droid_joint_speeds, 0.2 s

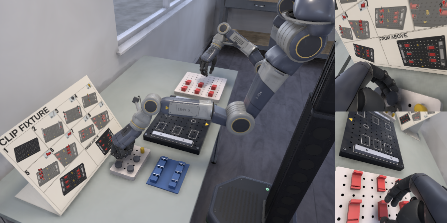R joints 34 12 -5 96 40 -104 -78, 408 -265 82, 0 0 -100, 50 87 0, 25, tips 15 27 124, 24 66 125, 7 67 125, -10 40 66, -22 39 60. L joints 20 27 -6 66 -17 -61 35, 575 395 24, 0 0 -100, -71 -70 0, 18, tips 15 -30 124, 24 -62 125, 6 -63 125, -10 -40 59, -21 -39 53. Torso joints 724. Base. Camera 196 962 709, 28 -76 -59, -94 -35 1

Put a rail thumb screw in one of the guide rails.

[0.00, 0.00, 0.00, 0.00, 0.00, 0.00, 0.00, 0.74, 0.000, 0.000, 0.000, 0.000, 0.000, 0.000, 0.000, 0.000, 0.000, 0.000, 0.000, 0.000, 0.000, 0.000, 0.000, -0.02, 0.07, 0.02, 0.32, 0.06, -0.38, -0.13, 0.97, 0.000, 0.000, 0.000, 0.000, 0.000, 0.000, 0.000, 0.000, 0.000, 0.000, -0.005, -0.008, -0.002, -0.006, -0.006, 0.000, 0.000, 0.000, 0.00]
